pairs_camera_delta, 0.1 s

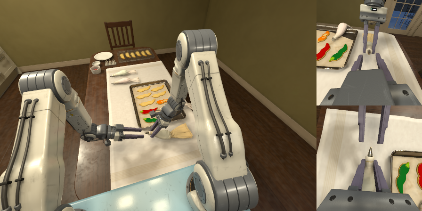R -35 154 749, -48 70 53, -27 -70 67, 22. L -94 147 717, 88 12 47, 34 54 -77, 38. Camera 731, 0 -69 -72

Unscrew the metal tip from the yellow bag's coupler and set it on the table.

R: position x=+0 y=+0 z=+0 grip=-6 | L: position x=+23 y=+2 z=+13 rotation rx=-0.5 ry=+1.1 rz=+0.4
